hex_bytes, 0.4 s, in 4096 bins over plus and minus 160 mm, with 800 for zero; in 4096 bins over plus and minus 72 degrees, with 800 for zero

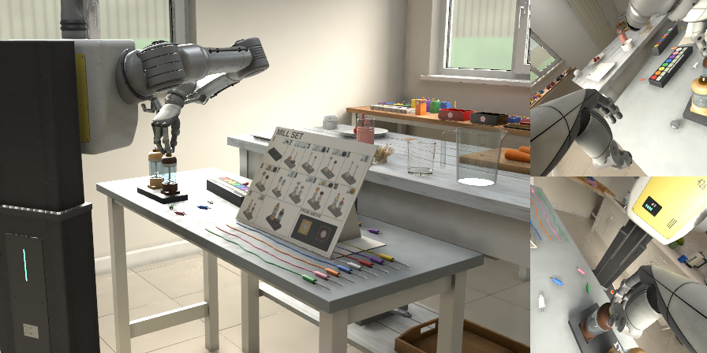R -315 362 2058, 1 100 0, -45 0 -89, 17, tips 16 32 134, 26 64 135, 5 65 135, -11 47 60. L -442 308 2359, 0 100 -3, -99 0 -15, 61, tips 12 -12 134, 25 -89 135, 7 -89 135, -11 -44 71. Base. Camera 529, 0 22 98, 100 0 0

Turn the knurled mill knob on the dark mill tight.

7FC8017FF800800800D367CD60F8D88359018637F38E987380080080080080080080080080069F800800800800800800800800800800800800800800800
